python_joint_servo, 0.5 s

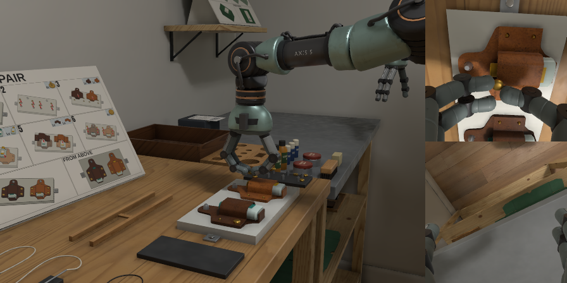R joints 25 0 82 0 -107 -90, 545 -236 153, 0 0 -100, 0 100 0, 126, tips 0 -75 146, 12 74 147, -12 74 147. L joints 8 37 72 37 -83 14, 438 509 57, 0 0 -100, -91 -42 0, 4, tips 0 12 130, 12 -10 131, -12 -7 130. Torso joints 891. Base. Camera -194 1120 326, 76 -62 -22, -63 -78 0
right.servo_j([0.436, -0.001, 1.438, -0.002, -1.874, -1.571])
right.gripper.move(0.126)
right.move_thumb(0.000, -0.075, 0.146)
right.move_index(0.012, 0.074, 0.147)
right.move_middle(-0.012, 0.074, 0.147)
left.servo_j([0.132, 0.651, 1.262, 0.649, -1.454, 0.248])
left.gripper.move(0.004)
left.move_thumb(0.000, 0.012, 0.130)
left.move_index(0.012, -0.010, 0.131)
left.move_middle(-0.012, -0.007, 0.130)
torso.move(0.891)
base.move(0.000, 0.000, 0.000)

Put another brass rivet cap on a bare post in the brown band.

right.servo_j([0.437, -0.001, 1.436, -0.002, -1.873, -1.571])
left.servo_j([0.046, 0.869, 1.065, 0.915, -1.293, 0.039])
left.gripper.move(0.000)
left.move_thumb(0.000, 0.010, 0.129)
left.move_index(0.012, -0.007, 0.130)
